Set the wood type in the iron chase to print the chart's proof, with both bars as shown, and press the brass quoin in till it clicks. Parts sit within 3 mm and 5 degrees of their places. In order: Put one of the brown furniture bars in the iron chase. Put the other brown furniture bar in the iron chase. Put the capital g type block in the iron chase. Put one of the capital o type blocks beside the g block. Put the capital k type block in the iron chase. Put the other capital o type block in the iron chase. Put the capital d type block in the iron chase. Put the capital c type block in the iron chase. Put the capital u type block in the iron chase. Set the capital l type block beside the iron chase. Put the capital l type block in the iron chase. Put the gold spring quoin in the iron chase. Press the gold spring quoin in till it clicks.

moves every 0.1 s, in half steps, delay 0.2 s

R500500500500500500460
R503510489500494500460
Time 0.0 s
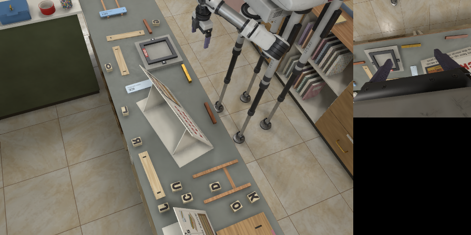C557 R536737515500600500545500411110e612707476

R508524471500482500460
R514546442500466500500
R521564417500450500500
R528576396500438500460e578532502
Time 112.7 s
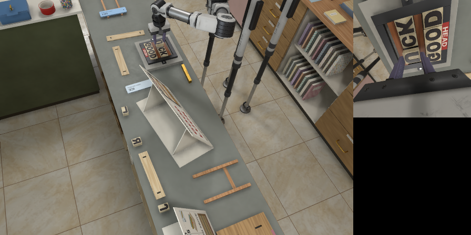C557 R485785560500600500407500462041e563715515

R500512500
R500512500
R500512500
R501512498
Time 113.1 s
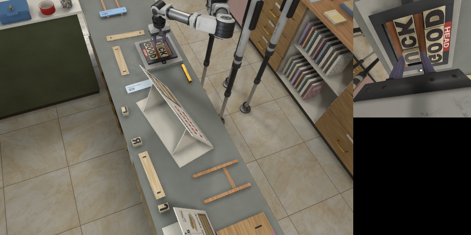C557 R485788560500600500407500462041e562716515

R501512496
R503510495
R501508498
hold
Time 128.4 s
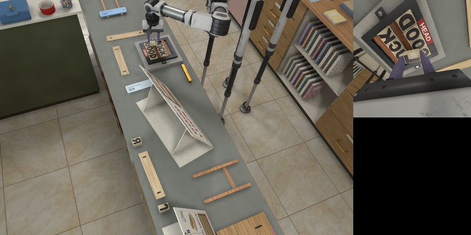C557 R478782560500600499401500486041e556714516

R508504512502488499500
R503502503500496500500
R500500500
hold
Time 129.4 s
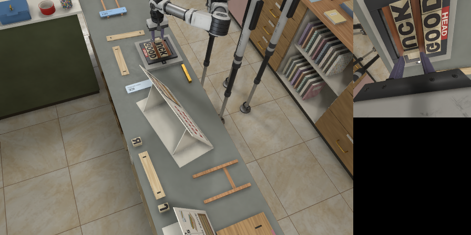C557 R482784567500600500407500462041e556714516

R499510502
R498510501
R501510498
R503506495
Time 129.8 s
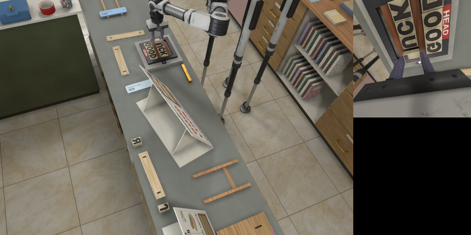C557 R482786567501600500407501463041e555714516

R504506493
R501508496
R499510498
R500510500
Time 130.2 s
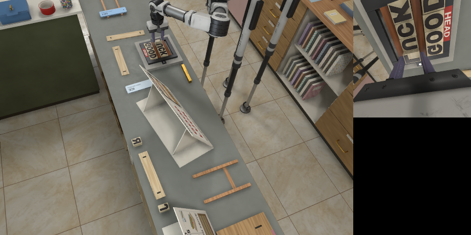C557 R482787566501600500407501463041e556715516

R501510502
R501512502
R500512500
R500510500
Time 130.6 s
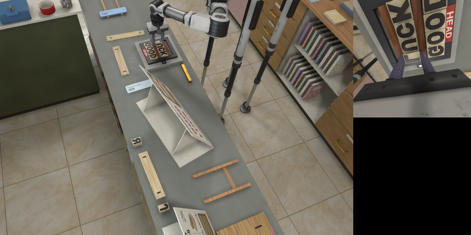C557 R482790566501600500407500463041e555715516

hold
hold
R500500500500500500510
R500500500500500500506
hold
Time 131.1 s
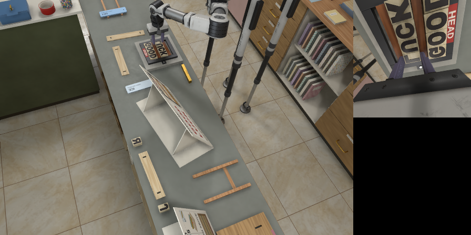C557 R482791566501600500407500463041e555716516

hold
hold
R500492500
R503482497
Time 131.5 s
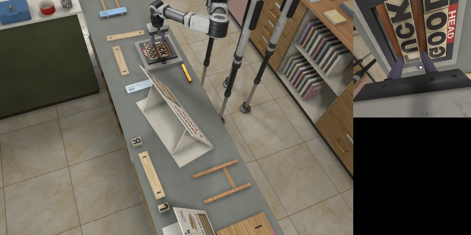C557 R482791566501600500407500463047e555716516

R517472478
R535468456500500500491
R554476434e596508495
R566488418500502500500
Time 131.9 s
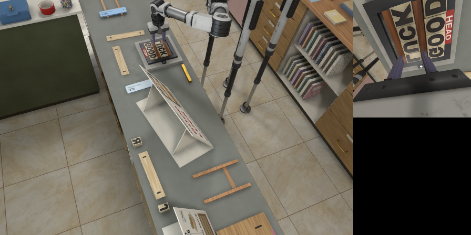C557 R484787564501600499407500463047e558715516

R574498410
R577498407500502500500
R577500407500502500500
R574502405
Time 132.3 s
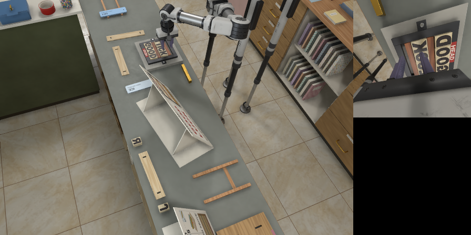C557 R498785547500600500407500464038e579717516

R574508410500502500500
R570514413
R560518426e564528525
R549518440498502499500e547526519
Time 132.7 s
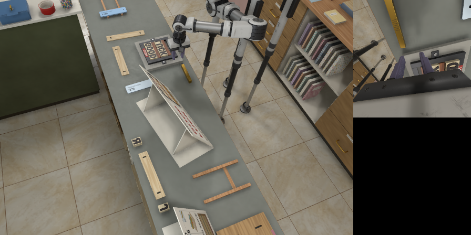C557 R513786528500600501406500466038e602722521

R534514459e529518512
R520508475e515506508
R507504488
hold
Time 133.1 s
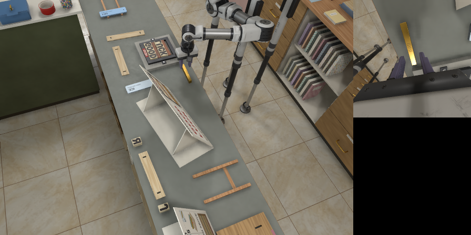C557 R523789517500600500406500467038e613727525

hold
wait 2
R502512501
R502524501502498499489
R502532499
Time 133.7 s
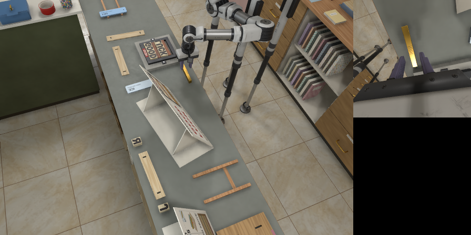C557 R523789516500600500406500466038e613727526

R499530498
R500524500
R500516500
hold
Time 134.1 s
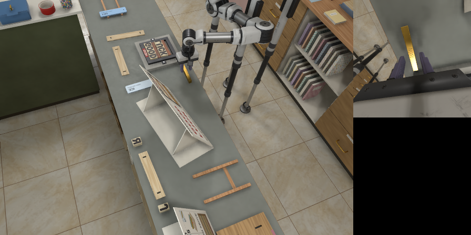C557 R523795516501600501406501466035e613730525

hold
hold
R501500502501500502482
hold
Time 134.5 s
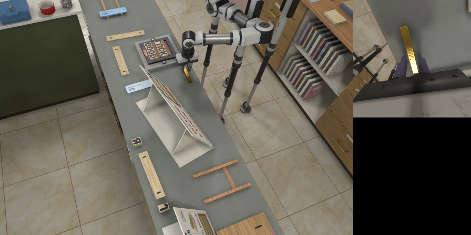C557 R523797516500600500406501466027e613731525

hold
hold
hold
hold
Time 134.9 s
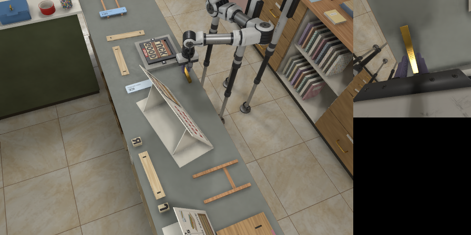C557 R523797517500600501406500466017e614731525

R500490500
R500474500
R493454512498500501504
R481436535
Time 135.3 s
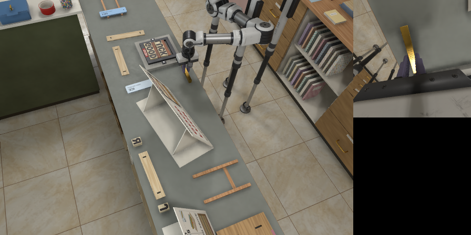C557 R523796517500600501406500466016e614731525

R464432563499498498500
R452444585
R444466600e433464476
R442486607500498500500e421470473
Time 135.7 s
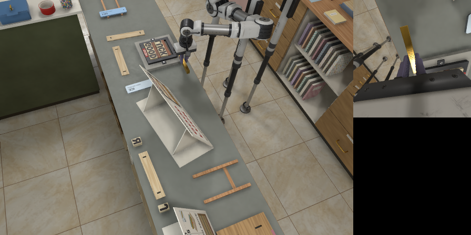C557 R518783525500600500406500465016e611724525

R442500607e411472472
R443510604502496499500e401494467
R448514592e402518464
R458516577e413516473
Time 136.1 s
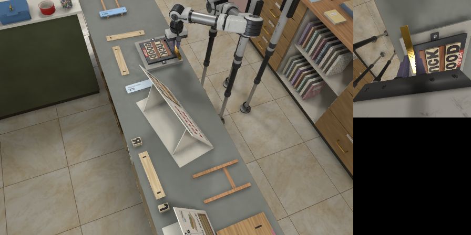C557 R506781546500600499407500464016e595717520

R470512553e436502487
R483508534
R492504517
hold
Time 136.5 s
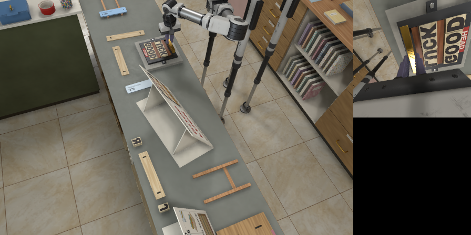C557 R499784560501600500407501463016e577718515

R498498501
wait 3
R500500500498498501500
hold
R500498500500500500500
